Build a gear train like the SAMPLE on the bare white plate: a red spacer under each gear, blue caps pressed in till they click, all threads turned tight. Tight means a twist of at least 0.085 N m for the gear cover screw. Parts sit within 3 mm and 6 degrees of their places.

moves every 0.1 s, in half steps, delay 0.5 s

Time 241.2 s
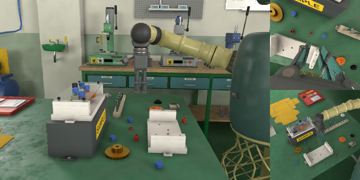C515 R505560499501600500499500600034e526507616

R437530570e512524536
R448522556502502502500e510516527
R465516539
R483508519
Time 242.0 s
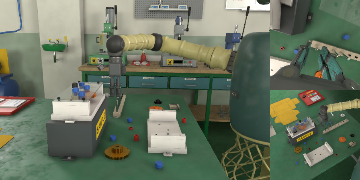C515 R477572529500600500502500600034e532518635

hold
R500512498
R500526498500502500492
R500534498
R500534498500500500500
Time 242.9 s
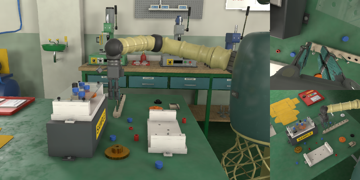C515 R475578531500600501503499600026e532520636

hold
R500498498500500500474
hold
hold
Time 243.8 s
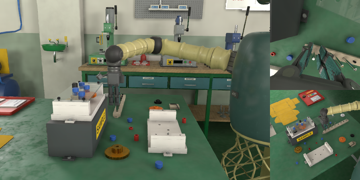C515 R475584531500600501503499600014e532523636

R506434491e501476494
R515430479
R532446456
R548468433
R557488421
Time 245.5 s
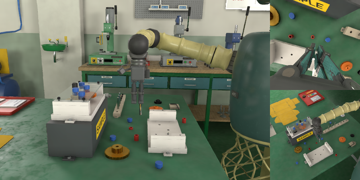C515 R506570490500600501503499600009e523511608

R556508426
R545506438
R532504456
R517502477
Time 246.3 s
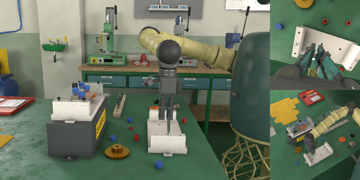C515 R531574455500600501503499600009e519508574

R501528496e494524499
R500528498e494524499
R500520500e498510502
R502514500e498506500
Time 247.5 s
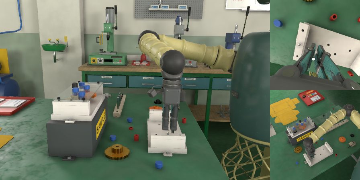C515 R533583452500600501503499600009e518513570

hold
hold
hold
hold
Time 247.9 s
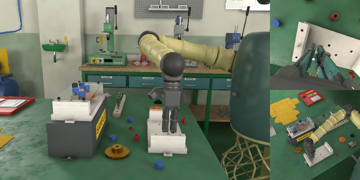C515 R533584452500600501503499600009e517514570

R500478502
R497454505500500500510
R485440523
R471440545
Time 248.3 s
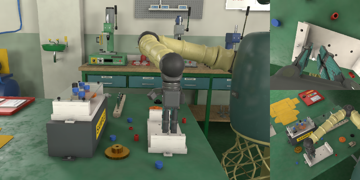C515 R533585452501600501503499600024e517515570

R456460568
R449486583500500500500
R443500588
R443502590e509516588
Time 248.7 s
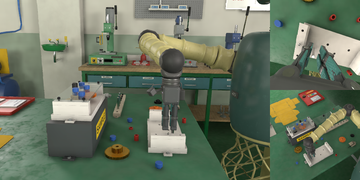C515 R533580453500600501503499600026e518512571

R445502590e512518585
R445504590
R443504588
R443502588
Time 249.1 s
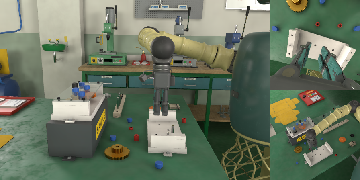C515 R524571466500600500503500600034e519508587

R443502588
R443502590e523516571
R443502590e524518567
R445502588e525512561
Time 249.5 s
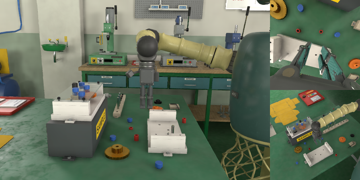C515 R511572486500600500503500600034e522512606

R445502588e526510557
R443502588e527508553
R445504588e526510549
R449502583e524514547
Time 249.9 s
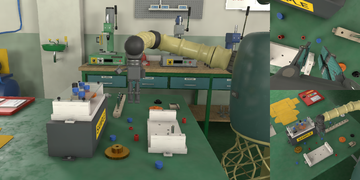C515 R498572506501600500503500600034e527514623

R458500566
R469500546
R485500523
hold
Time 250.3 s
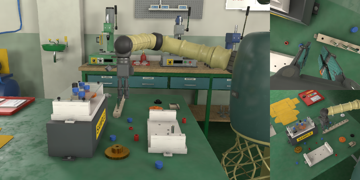C515 R486573526501600500503500600034e533517636

hold
R500500498
R500502498
R500514498
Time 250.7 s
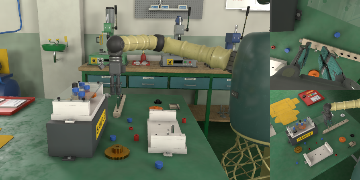C515 R476573541501600500503500600034e537519644

R500526498500500500492
R500534500
R502534500
R502532500
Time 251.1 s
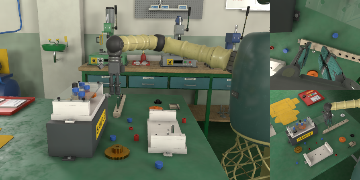C515 R476573542501600500503500600034e538519645

R500526498
R500516498
hold
hold
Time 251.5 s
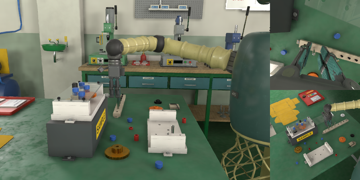C515 R475578542501600500503500600027e537521645

R500498500500500500474
hold
hold
hold
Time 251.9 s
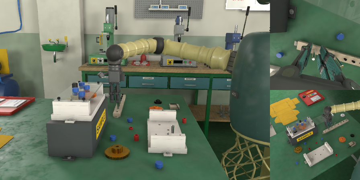C515 R476584542501600500503500600026e537523645

hold
hold
R502478498
R503454497
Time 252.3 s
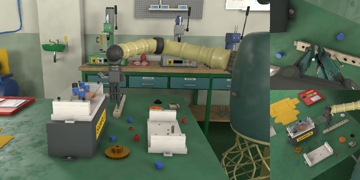C515 R475584542501600500503500600009e537523645

R510436482
R521432464e494474482
R536454440
R549480421
R555498412
R555504410500500500500
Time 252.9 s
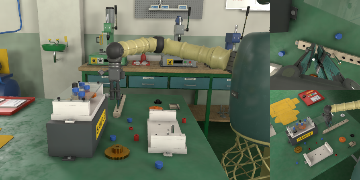C515 R476579542501600500503500600009e537521645

R555508412e473498447
R555508412
R557508412
R555506410
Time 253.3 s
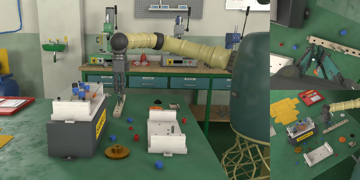C515 R483569530500600500503500600009e534516638

R557506410
R555508412e477500429
R555508412
R555508412
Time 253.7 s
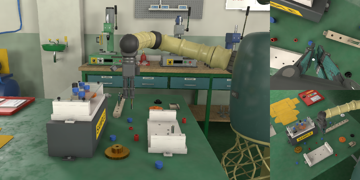C515 R496571510500600501503499600009e528514625

R554506414
R551506417
R542504434
R531504454
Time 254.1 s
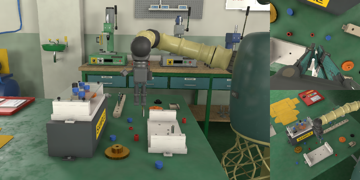C515 R510573488500600501503499600009e522512605

R515502477
hold
R500498500
hold
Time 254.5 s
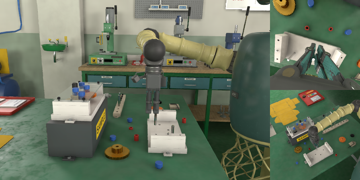C515 R520574472500600501503499600009e520510591

hold
hold
R500514500e496516501
R502526500
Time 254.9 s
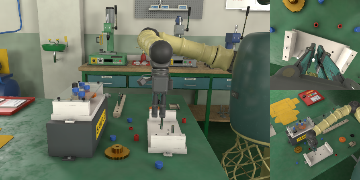C515 R524575465500600501503499600009e519510585

R502526500
R502518498
R502516498
R500518500
R500520502
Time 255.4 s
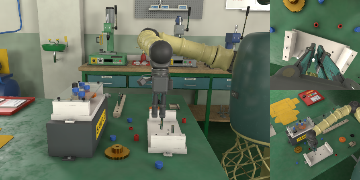C515 R524576465500600501503499600009e519511585

R500520500
R500512500
hold
hold
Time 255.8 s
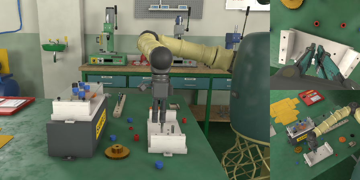C515 R524581465500600501503499600009e518514585

R500502500500500500515
hold
hold
hold
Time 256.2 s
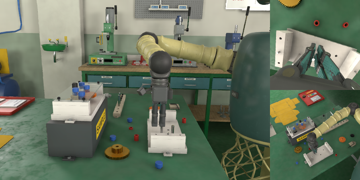C515 R524584465500600500503500600009e518516585

hold
hold
R500500500
hold
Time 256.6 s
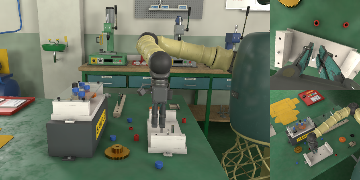C515 R524585465501600500503500600024e517516585

hold
R500478500
R497456505500500500510
R489442520
R479444540
R466460562
R457482581e513502579
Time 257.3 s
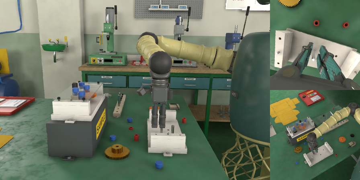C515 R524584465501600500503500600024e517516585

R454496588e514514585
R451502589
R452504587
R452502587
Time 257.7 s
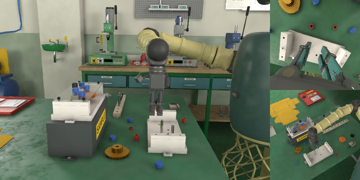C515 R521572472500600500503500600034e519510590

R452502587
R454502588e525516571
R454502588e527516570
R454504588e529512564
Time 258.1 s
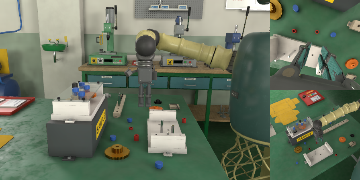C515 R510571491501600500503500600034e523512608

R452502587e530510560
R452502587e530512558
R452502587e529514554
R454502588
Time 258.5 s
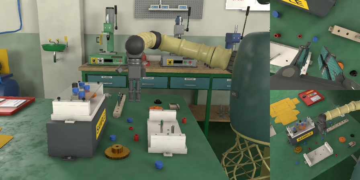C515 R499572511501600500503500600034e528514625

R454502586
R457502581
R465500564
R475500546
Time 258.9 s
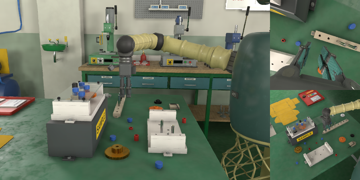C515 R488573530501600500503500600034e535517639

R487500522
hold
hold
hold
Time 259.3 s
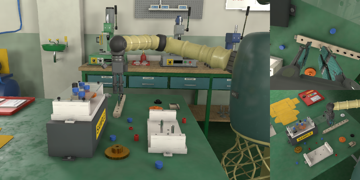C515 R478573549501600500503500600034e541519650

hold
hold
R500514500
R502528500502500500492
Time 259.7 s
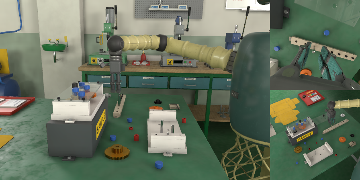C515 R476573553501600500503500600034e543520653

R502534498
R500532498e498518502
R500530498e499520504
R500528500
R500516500
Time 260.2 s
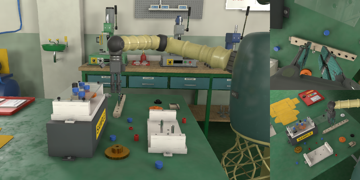C515 R476574553501600500503500600034e543520653

hold
hold
R502500498500500500474
hold
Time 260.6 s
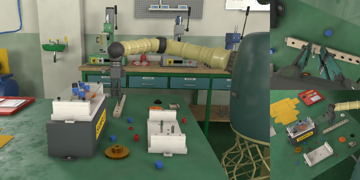C515 R476582553501600501503499600026e543524653

hold
R500498500
hold
hold
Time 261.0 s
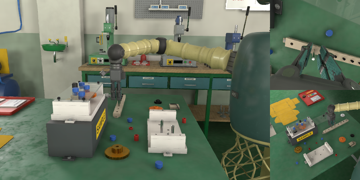C515 R476584553500600501503499600026e542524653

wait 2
R500476498
R501452496
R507432489
R517426477500500500500
R533440452e492474482
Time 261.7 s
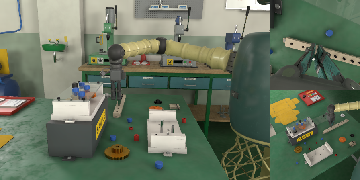C515 R476584553501600501503499600009e543524653

R549462429e482480469
R558482417e477486464
R561492413
R563498412
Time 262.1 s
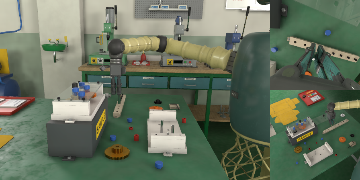C515 R477575552500600501503499600009e543520652

R563498412
R563498414
R563498414
R563498414e472490440
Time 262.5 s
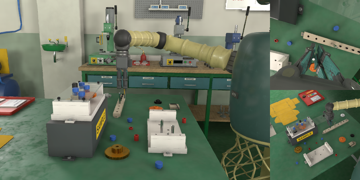C515 R487566539500600501503499600009e539515646

R563498414e471494436
R563498414
R563498414498500500500
R563498414
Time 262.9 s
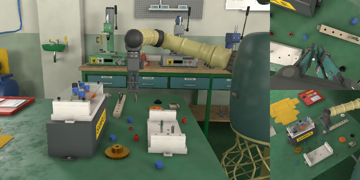C515 R501565520500600501503499600009e534511635

R562500416
R557514421
R551530429e481510430
R532542456
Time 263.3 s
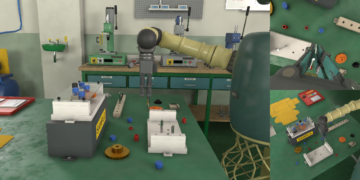C515 R515565501500600501503499600009e527508619

R514544483
R503528497
hold
R500500498
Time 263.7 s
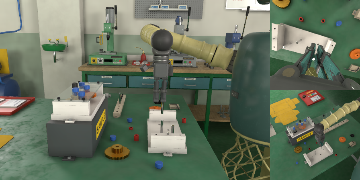C515 R528566482500600501503499600009e523504602

hold
R500502500
R502514502
R502526500
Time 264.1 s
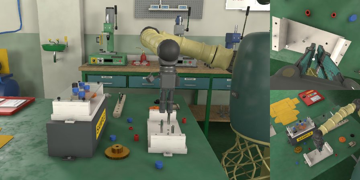C515 R532575476500600500503500600009e521508595

R500524500
R500518500
R502516500
R502518500
